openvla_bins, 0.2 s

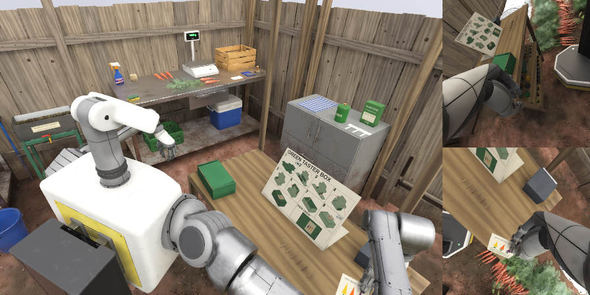R 414 403 708, -48 87 5, 55 26 80, 0, tips 17 44 134, 25 56 135, 6 56 134, -11 52 131. L -293 51 1311, -12 78 62, -89 -36 28, 16, tips 16 -34 134, 25 -67 135, 7 -67 135, -12 -67 131. Base. Camera 1822, 0 -82 -57

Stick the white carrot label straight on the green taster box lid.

128 128 128 128 128 128 0 128 128 128 128 128 128 128 128 128 128 128 128 128 128 128 128 128 128 40 128 128 128 128 128 128 128 128 128 128 128 128 141 173 107
